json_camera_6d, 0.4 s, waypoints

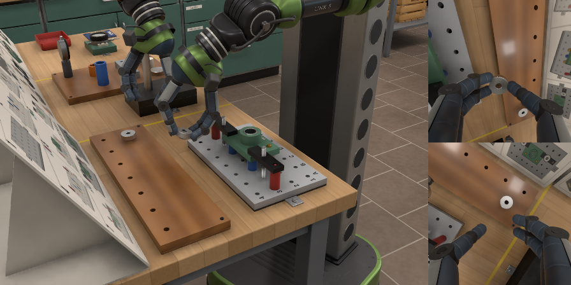R -138 -94 944, -15 96 25, -91 -24 35, 40, tips 0 -29 146, 12 28 147, -12 28 147. L -55 -25 847, -23 91 36, -94 -11 -33, 21, tips 0 19 145, 12 -18 147, -12 -18 146. Base. Camera 468, -3 -88 -48
{"right": {"position": [-0.138, -0.094, 0.944], "rotation": [-0.390, 0.173, -0.904, -0.908, -0.236, 0.347], "gripper": 0.040, "thumb": [0.000, -0.029, 0.146], "index": [0.012, 0.028, 0.147], "middle": [-0.012, 0.028, 0.147]}, "left": {"position": [-0.055, -0.025, 0.847], "rotation": [0.265, 0.410, -0.873, -0.937, -0.107, -0.334], "gripper": 0.021, "thumb": [0.000, 0.019, 0.145], "index": [0.012, -0.018, 0.147], "middle": [-0.012, -0.018, 0.146]}, "base": [0.000, 0.000, 0.000]}

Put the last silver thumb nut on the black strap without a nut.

{"right": {"position": [-0.169, -0.062, 0.932], "rotation": [-0.099, 0.418, -0.903, -0.995, -0.055, 0.084], "gripper": 0.040, "thumb": [0.000, -0.029, 0.146], "index": [0.012, 0.028, 0.147], "middle": [-0.012, 0.028, 0.147]}, "left": {"position": [0.037, -0.026, 0.795], "rotation": [0.391, 0.387, -0.835, -0.910, 0.029, -0.413], "gripper": 0.006, "thumb": [0.000, 0.008, 0.141], "index": [0.012, -0.008, 0.143], "middle": [-0.012, -0.009, 0.143]}, "base": [0.000, 0.000, 0.000]}
